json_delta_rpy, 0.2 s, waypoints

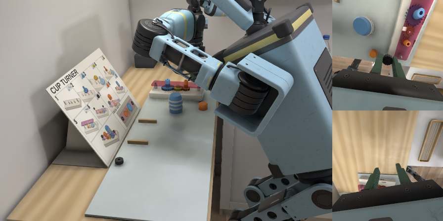R 515 -300 1039, 1 0 -100, -79 -61 -1, 45. L 393 -48 989, 1 1 -100, 32 -95 0, 26. Base. Camera -178 1049 1452, 49 -75 -45, -85 -53 -5

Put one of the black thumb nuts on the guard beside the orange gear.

{"right": {"position": {"x": -0.1, "y": -0.1, "z": 0.1}}, "left": {"position": {"x": 3.8, "y": -45.4, "z": -9.0}, "rotation": {"roll": -0.3, "pitch": -0.3, "yaw": -0.1}, "grip": 0.13}, "base": {"forward": 0.1, "left": -0.1, "turn_left": 0.0}}
